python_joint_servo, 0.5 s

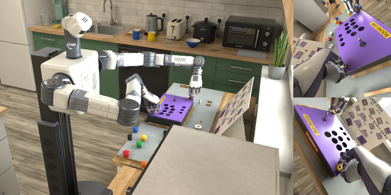R joints 80 -5 -92 104 43 -88 85, 411 187 90, 0 -1 -100, 92 40 0, 3, tips 7 37 122, 23 59 124, 6 52 120, -10 43 56, -22 42 51. L joints 76 53 -70 45 115 -93 -95, 594 453 94, 1 0 -100, -6 100 0, 1, tips 14 -33 125, 21 -41 118, 6 -57 126, -10 -40 66, -21 -39 60. Torso joints 701. Camera 795 -1181 897, -26 85 -45, 95 30 2
right.servo_j([1.391, -0.079, -1.602, 1.815, 0.749, -1.544, 1.481])
right.gripper.move(0.003)
right.move_thumb(0.007, 0.037, 0.122)
right.move_index(0.023, 0.059, 0.124)
right.move_middle(0.006, 0.052, 0.120)
right.move_ring(-0.010, 0.043, 0.056)
right.move_little(-0.022, 0.042, 0.051)
left.servo_j([1.324, 0.925, -1.221, 0.791, 2.001, -1.618, -1.659])
left.gripper.move(0.001)
left.move_thumb(0.014, -0.033, 0.125)
left.move_index(0.021, -0.041, 0.118)
left.move_middle(0.006, -0.057, 0.126)
left.move_ring(-0.010, -0.040, 0.066)
left.move_little(-0.021, -0.039, 0.060)
torso.move(0.701)

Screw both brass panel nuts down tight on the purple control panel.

right.servo_j([1.394, -0.085, -1.598, 1.824, 0.747, -1.551, 1.494])
right.gripper.move(0.000)
right.move_thumb(0.007, 0.036, 0.122)
right.move_index(0.022, 0.059, 0.124)
right.move_middle(0.006, 0.053, 0.120)
right.move_ring(-0.011, 0.043, 0.056)
right.move_little(-0.021, 0.041, 0.052)
left.servo_j([1.314, 0.946, -1.222, 0.860, 2.009, -1.611, -1.623])
left.gripper.move(0.043)
left.move_thumb(0.015, -0.025, 0.124)
left.move_index(0.034, -0.095, 0.124)
left.move_middle(0.007, -0.073, 0.124)
left.move_little(-0.021, -0.040, 0.059)
